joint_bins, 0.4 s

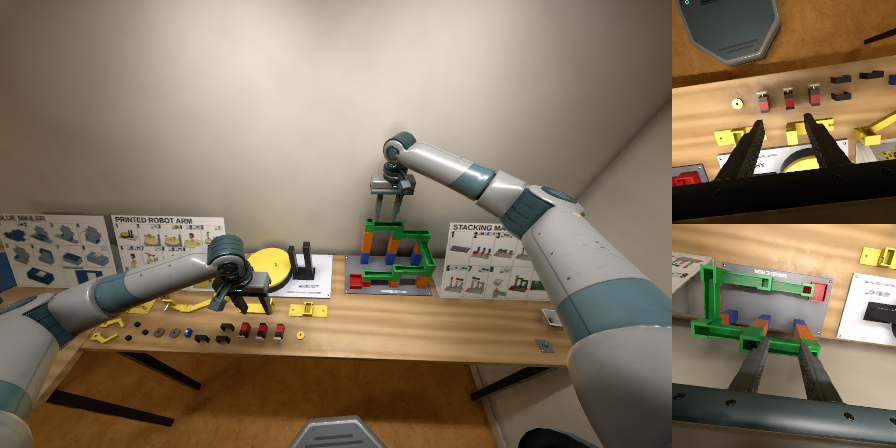R joints 76 31 -74 79 76 -96 52, 713 -213 287, 2 -1 -100, 10 99 0, 45. L joints 51 46 -70 124 63 -96 67, 463 213 168, 0 0 -100, 9 100 0, 60. Torso joints 884. Base. Camera 140 -3 814, 72 -5 -69, -6 -100 0

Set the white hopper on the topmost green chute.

111 177 129 164 125 145 120 90 128 128 128 128 128 128 128 120 128 128 128 128
